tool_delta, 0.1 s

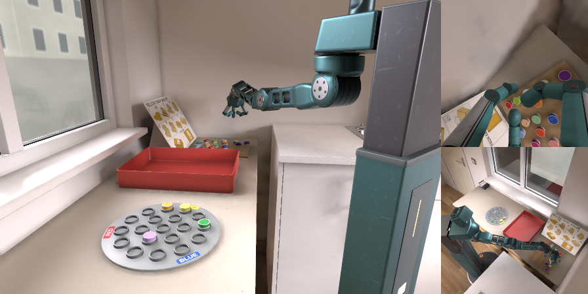R 72 261 1543, -6 86 51, 10 52 -85, 10, tips 0 0 152, 17 10 112, -17 10 112. Base. Camera 1239, 0 27 96, 100 1 0

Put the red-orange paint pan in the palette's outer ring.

R500514523500500500501t500500500i500500500m500500500 B500500500
